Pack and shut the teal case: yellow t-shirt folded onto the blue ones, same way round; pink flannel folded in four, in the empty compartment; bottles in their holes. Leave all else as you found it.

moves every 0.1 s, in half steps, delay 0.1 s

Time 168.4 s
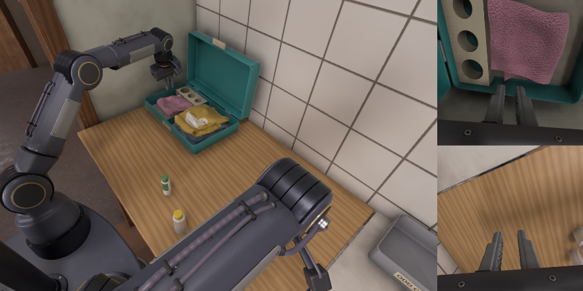C544 R532616305515597521410523462020e464562242 L451643483501596526420516442014e407580402

L500472460500504497500
L498476467500504497500
L499488480
L499496493
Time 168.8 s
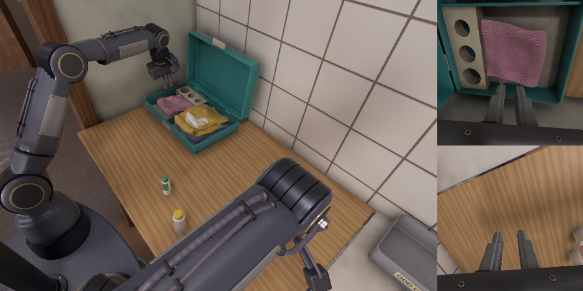C544 R532616305515597521410523462020e464562242 L451638476504597526418518445014e402575398

hold
hold
L501494489500508503536
L506488476500514503500
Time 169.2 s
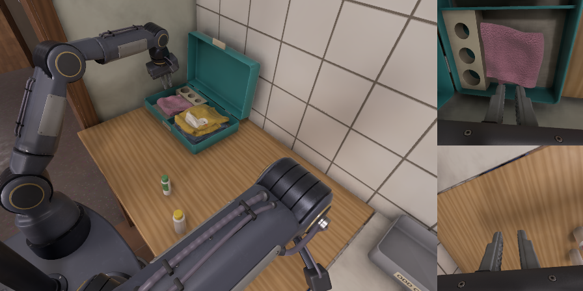C544 R532616305516597521410523462020e464562242 L452638475503597525417517447014e402574398

L508486469501516502500
L508486467503518503500
L510484462503522503500
L510484460503522503500
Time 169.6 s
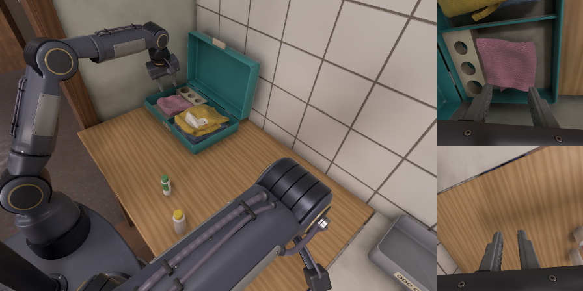C544 R532616305515597521410523462020e464562242 L454635467505596526410516459050e400570394

L510482457502524506500
L510482454502526506500
L511482451503526503500
L511482448504528505500
